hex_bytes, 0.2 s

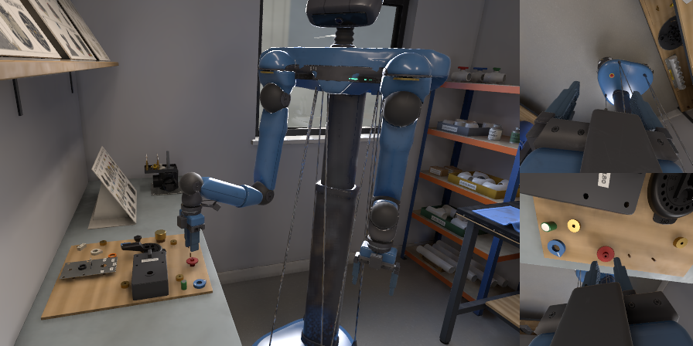R -210 592 1035, -1 100 -1, -61 0 79, 27. L 360 601 859, 0 100 0, -89 0 45, 94. Base. Camera 1541, 1 30 95, 100 -4 0

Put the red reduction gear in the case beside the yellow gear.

8067F28B48087ED7F2B51800800800800800800000800800800
